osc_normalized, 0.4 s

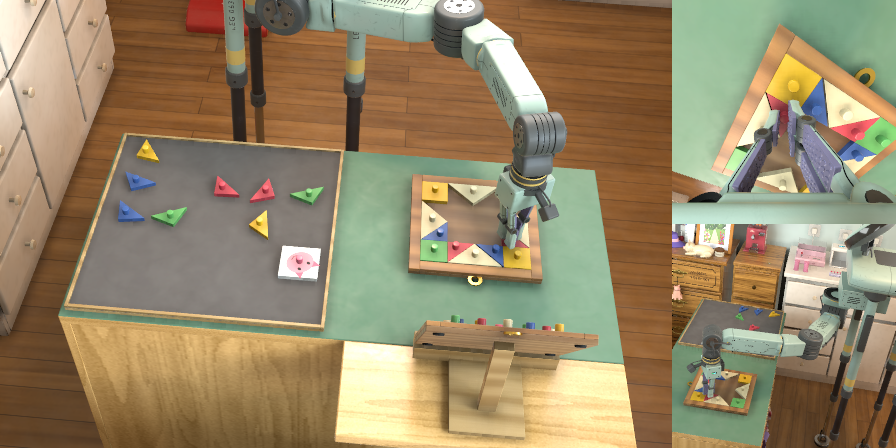R 668 467 782, 0 -1 -100, 51 -86 0, 10. Base. Camera 1782 208 2022, -66 -4 -75, -9 100 3

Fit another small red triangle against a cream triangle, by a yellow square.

[0.001, 0.006, 0.002, 0.005, -0.001, 0.001, 1.00, 0.000, 0.000, 0.000]
